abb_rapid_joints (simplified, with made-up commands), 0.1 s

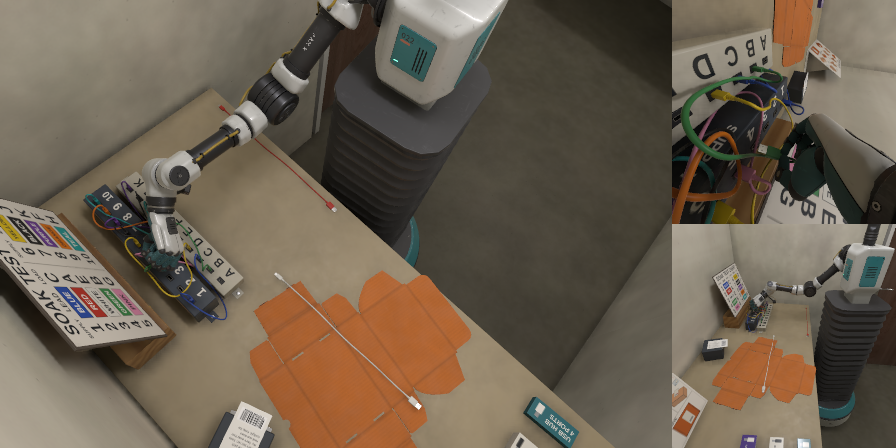R joints 34 12 62 55 -53 -124, 685 -249 935, 82 -12 -56, 11 99 -6, 0, tips 17 38 106, 19 52 108, 7 44 65, -10 43 57, -22 41 52. Torso joints 458. Base. Camera 790 218 2041, -38 -15 -91, -58 81 11
MoveAbsJ [34.4,11.8,62.4,54.8,-53.0,-123.8], v10, fine, tool0;
g_MoveTo 0.0;
Set_thumb [16.9,38.5,106.2];
Set_index [19.3,51.8,108.0];
Set_middle [6.8,44.1,65.0];
Set_ring [-10.1,42.6,57.4];
Set_little [-21.6,40.8,52.3];
Set_torso [457.8];
Set_base [0.0,0.0,0.0];

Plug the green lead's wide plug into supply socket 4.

MoveAbsJ [30.9,10.9,66.1,54.4,-46.0,-123.6], v150, fine, tool0;
g_MoveTo 0.3;
Set_thumb [17.7,42.8,104.1];
Set_index [20.1,47.5,105.7];
Set_middle [6.8,44.2,65.8];
Set_ring [-10.2,42.8,57.1];
Set_little [-21.3,41.0,53.1];
Set_base [0.0,0.1,0.0];
